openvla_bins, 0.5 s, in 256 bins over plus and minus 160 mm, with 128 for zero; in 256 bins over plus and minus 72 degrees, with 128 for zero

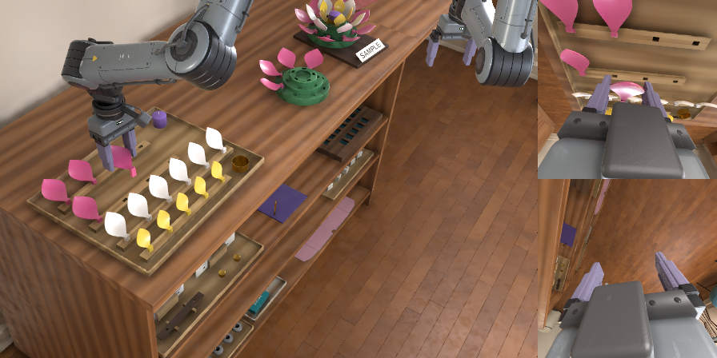R 479 -320 1688, -6 73 68, 99 -5 14, 94. L -337 -49 1427, 0 76 65, 61 -51 60, 56. Base. Camera 1071, 6 -73 -69

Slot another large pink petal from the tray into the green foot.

128 128 128 128 128 128 255 205 77 178 128 154 155 128 128 128 128
